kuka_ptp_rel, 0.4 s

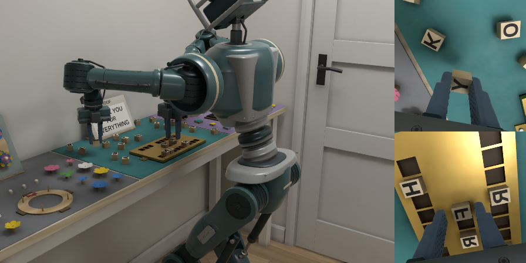R joints 102 18 -115 120 -91 67 10, 317 -35 44, 0 0 -100, -100 0 0, 36. L joints 98 42 -111 96 -86 74 19, 483 208 60, 0 1 -100, -56 -83 0, 23. Torso joints 349. Base. Camera -713 1284 609, 54 -78 -31, -82 -57 0

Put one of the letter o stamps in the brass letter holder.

R: PTP_REL {A1 4.28, A2 13.99, A3 -2.33, A4 5.47, A5 1.13, A6 1.05, A7 -13.17}
L: PTP_REL {A1 0.99, A2 -4.46, A3 1.96, A4 9.67, A5 -1.14, A6 0.87, A7 -7.25}
L: GRIP(13.2)
